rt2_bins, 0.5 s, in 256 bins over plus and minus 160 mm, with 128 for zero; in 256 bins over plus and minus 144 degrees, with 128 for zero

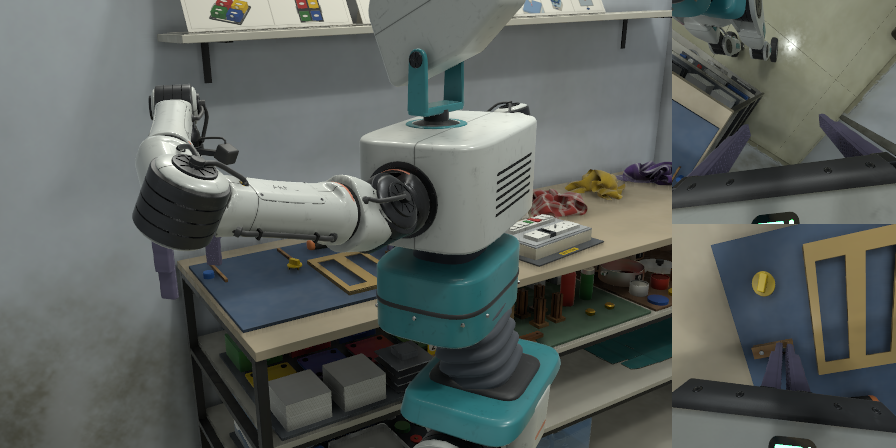R 393 -448 43, 0 0 -100, 76 65 0, 7. L 330 329 256, 0 0 -100, -26 97 0, 128. Base. Camera -382 995 634, 53 -79 -31, -84 -54 -4

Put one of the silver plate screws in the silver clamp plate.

0 103 110 175 128 128 127 255 128 128 128 128 128 128 0 128 128 128
